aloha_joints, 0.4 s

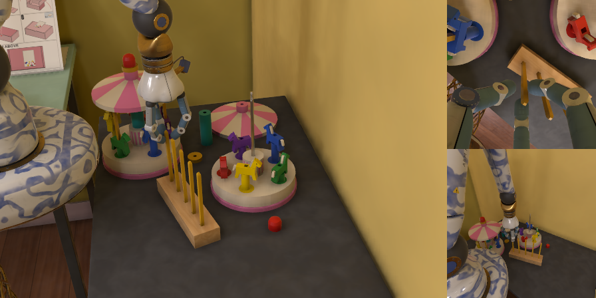R joints 6 19 19 135 -13 27 93, 371 63 153, 0 0 -100, 35 -94 0, 17, tips 0 -16 147, 15 9 147, -14 8 147. Torso joints 570. Base. Camera 339 -945 759, 12 83 -55, 98 -18 -4
[0.106, 0.339, 0.333, 2.359, -0.235, 0.474, 1.628, 0.12, 0.000, -0.016, 0.147, 0.015, 0.009, 0.147, -0.014, 0.008, 0.147, 0.570, 0.000, 0.000, 0.000]

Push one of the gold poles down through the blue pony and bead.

[0.096, 0.352, 0.323, 2.363, -0.247, 0.455, 1.640, 0.01, 0.000, -0.008, 0.147, 0.007, 0.004, 0.147, -0.007, 0.004, 0.147, 0.570, 0.000, 0.000, 0.000]
